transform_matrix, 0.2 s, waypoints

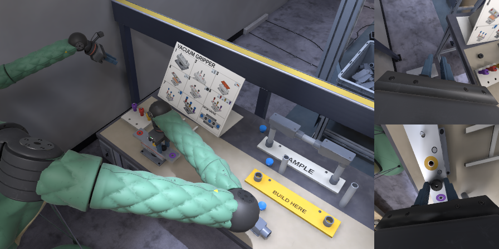R 586 -270 81, 0 0 -100, 98 -21 0, 36. L 898 221 158, 55 -45 -70, -62 -78 1, 19. Camera -143 -794 1153, 60 34 -72, 49 -87 0
right matrix: 0.206 0.979 -0.001 0.586 0.979 -0.206 -0.004 -0.270 -0.004 -0.001 -1.000 0.081; gripper: 0.036
left matrix: 0.549 -0.625 0.555 0.898 -0.434 -0.781 -0.450 0.221 0.714 0.006 -0.700 0.158; gripper: 0.019

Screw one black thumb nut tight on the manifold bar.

right matrix: -0.271 0.963 -0.003 0.585 0.963 0.271 0.000 -0.270 0.000 -0.003 -1.000 0.082
left matrix: 0.549 -0.625 0.555 0.898 -0.434 -0.781 -0.449 0.221 0.714 0.006 -0.700 0.158
